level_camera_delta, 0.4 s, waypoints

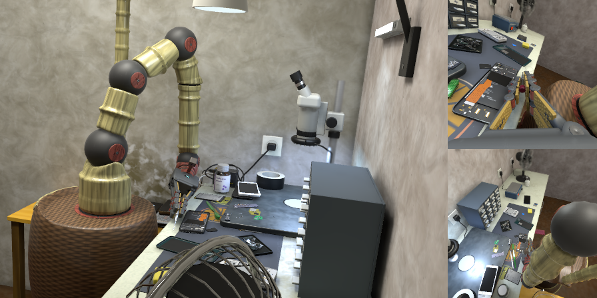R -103 486 1266, -2 32 -95, -93 -36 -10, 8. Camera 519, 2 22 98, 100 -8 0

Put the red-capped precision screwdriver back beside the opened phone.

R500505501500500500492
